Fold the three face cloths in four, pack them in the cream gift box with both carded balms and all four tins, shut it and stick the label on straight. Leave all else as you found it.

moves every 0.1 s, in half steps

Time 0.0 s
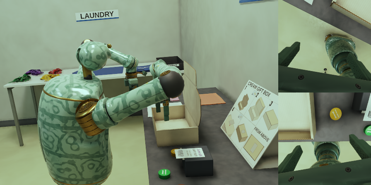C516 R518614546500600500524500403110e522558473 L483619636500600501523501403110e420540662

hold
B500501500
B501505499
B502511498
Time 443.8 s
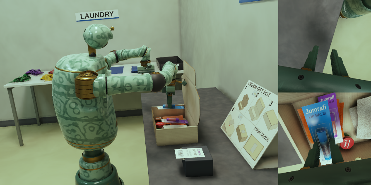C516 R534632627493600499502499400023e512577559 L505613691500600500400500498030e450568737

R509522533
R502510511
hold
R502500496
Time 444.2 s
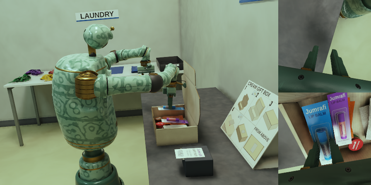C516 R535635631491600499502499400023e511579565 L505613691500600500400500498030e450568737

hold
hold
R501514499
R504528499
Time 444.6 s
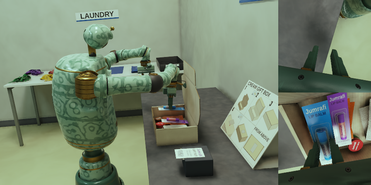C516 R535636631491600500502500400023e511580564 L505613691500600500400500498030e450568738

R504536499
R504536499
R504536499
R503532497
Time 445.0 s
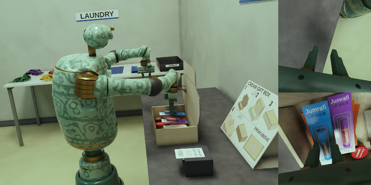C516 R537644631491600499502500400023e510584566 L505613691500600500400500498030e450568738

R501520499
hold
R500498500501500499500
hold
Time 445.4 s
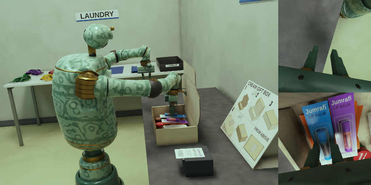C516 R537647631491600500502500400023e509586566 L505613691500600500400500498030e450568738

hold
hold
R500502500
hold
R497504500
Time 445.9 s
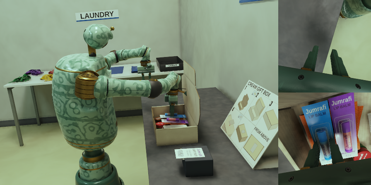C516 R537647631492600500502500400023e509586566 L505613691500600500400500498030e450568738

R497506500
R499506499
R500506500
R500506500
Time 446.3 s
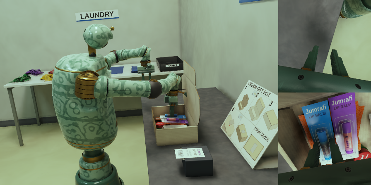C516 R537649631492600500502500400023e509587566 L505613691500600500400500498030e450568738

R497506500499500501500
R499498499500500500500
hold
hold
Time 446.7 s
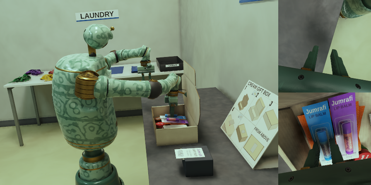C516 R537649630492600500502500400023e509587566 L505613691500600500400500498030e450568738

hold
hold
hold
R500498500500500500511
hold
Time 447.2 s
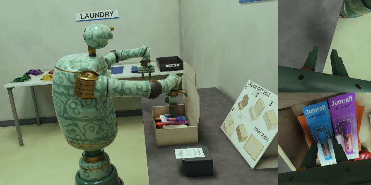C516 R537649631492600500502500400034e509587566 L505613691500600500400500498030e450568738

R497500500
R497500500
hold
hold
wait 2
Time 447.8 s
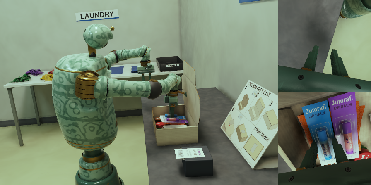C516 R537649631492600500502500400034e509587566 L505613691500600500400500498030e450568738

R500476500499500501500
R500452500
R500436497500500497500
R498432491500500492500
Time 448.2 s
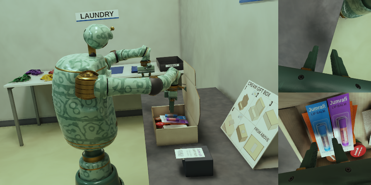C516 R537639630493600500502500400034e510582565 L505613691500600500400500498030e450568738

R491432478500500489500
R482438468501500486500
R476446459501500486500
R476458459500500489500
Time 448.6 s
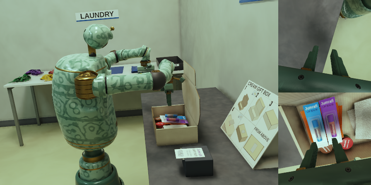C516 R533626624503600501502500400034e514574554 L505613691500600500400500498030e450568738

R484476474
R493492490499500499500
hold
hold
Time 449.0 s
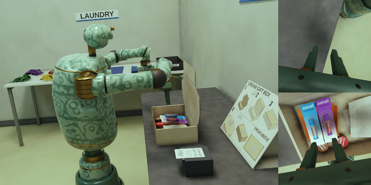C516 R532625622505600500502500400034e514571550 L505613691500600500400500498030e450568738

R499482490501490501500
R501464480504482502500
R500456476506478503500
R500456476506476503500
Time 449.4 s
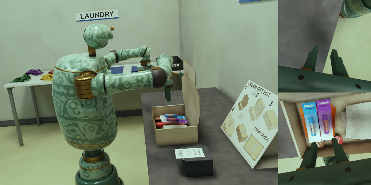C516 R532618618503600504515503401034e515569545 L505613691500600500400500498030e450568738

R498454477506474503500
R500454476506474503500
R498456474506472503500
R500454476506470500500
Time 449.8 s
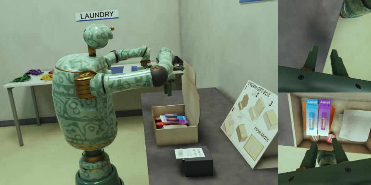C516 R532608613500600508534508406034e515566539 L505613691500600500400500498030e450568738

R501454477506470497500e498494472
R504454475506468497500e498496474
R507456475507468496500
R508456476507466496500
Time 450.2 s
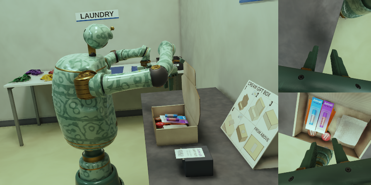C516 R533598608501599514555511417034e514564533 L505613691500600500400500498030e450568738

R509456478506464495500
R512454478507464493500
R515454478509464495500
R515456478509464495500
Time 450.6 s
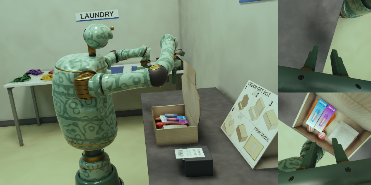C516 R536589603501598520576512436034e514563528 L505613691500600500400500498030e450568738

R516456479507462493500
R516454479507464493500e500498497
R518452481507464493500
R519452482509466492500
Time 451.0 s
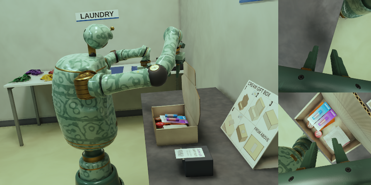C516 R539579599500597526591511459034e513562527 L505613691500600500400500498030e450568738

R523448484509468489500
R526448484509470489500
R527452486507470490500
R530458489507472490500
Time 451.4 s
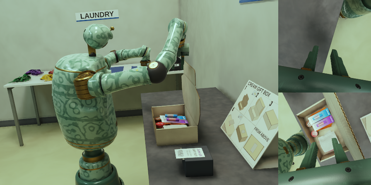C516 R545569595500595532598506482034e513559527 L505613691500600500400500498030e450568738

R532466490507474490500e497486506
R533474491507476490500
R534482493507480493500
R540490496506482495500
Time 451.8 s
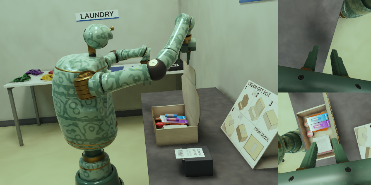C516 R553564593499593537600501498034e513556530 L505613691500600500400500498030e450568738

R548498496e500484527
R551500499
R535500500
R513500499
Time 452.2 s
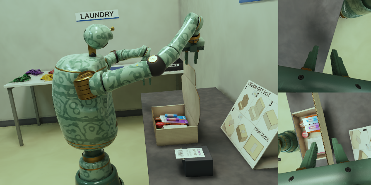C516 R561564593499593537600501502034e513553536 L505613691500600500400500498030e450568738

hold
R499498499
R499500501500500500497
R497510506
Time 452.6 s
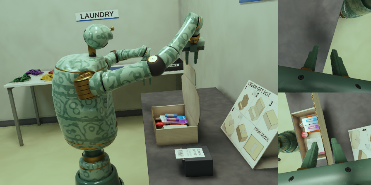C516 R561564593499593537600500501031e513553537 L505613691500600500400500498030e450568737

R497520508500500500497
R495530510
R495534513501500499497
R497536514
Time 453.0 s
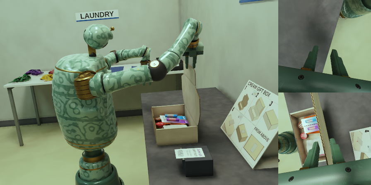C516 R560571596500593538600500501025e514558535 L505613691500600500400500498030e450568738

R498534515500498500497
R498532513
R497526511500500500497
R497514506
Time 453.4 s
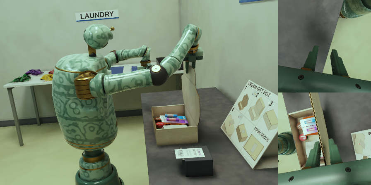C516 R560577599500593538600500502019e515564536 L505613691500600500400500498030e450568738

R499504501500500500497
hold
R500498500500500500497
hold
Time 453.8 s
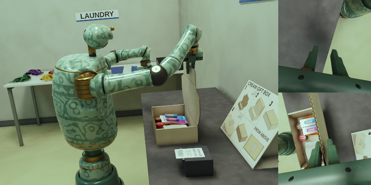C516 R560577599500593538600500502013e515564536 L505613691500600500400500498030e450568738

R499498499500500500497
R497500500
R497500500500500500497
R500500500
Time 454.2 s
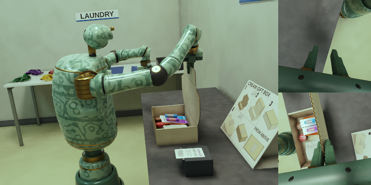C516 R560577599499593538600500502005e515564536 L505613691500600500400500498030e450568738

R500498500500500500504
hold
hold
R499500499
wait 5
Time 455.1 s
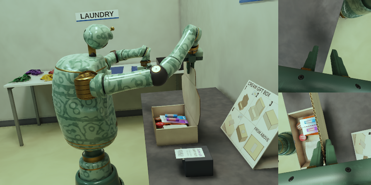C516 R560577599499593538600500502007e515564536 L505613691500600500400500498030e450568738

R497498500500500492500
R497498500501500483500
R497500500499500479500
R497500500499500479500
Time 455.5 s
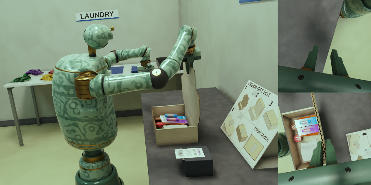C516 R560577599510592537599488502008e515567533 L505613691500600500400500498030e450568738

R494500500501500477500
R494500500502500476500
R494500500501500475500
R494500500500500473500
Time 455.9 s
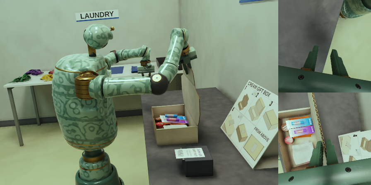C516 R559577599526589538596471502009e514572529 L504613691500600500400500498030e450568738

R492502500500500470500e496538487
R489504500501500469500
R489506500500500467500
R492506500500500467500
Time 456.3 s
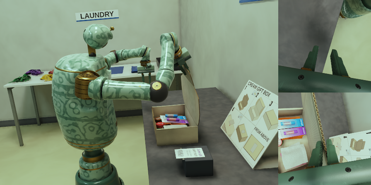C516 R556577598545581538587450502011e513579525 L504613691500600500400500498030e450568738

R493508501501500466500
R493510501501500466500
R493510501500500467500
R493512501500500467500
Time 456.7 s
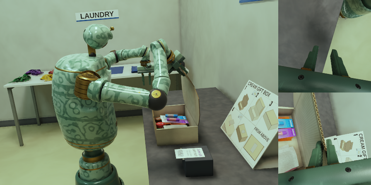C516 R554578598563568538573432501011e511587523 L504613691500600500400500498030e450568738

R493512501501500469500
R496512501501500472500
R496510501500500473500e485548498
R496510501501500475500
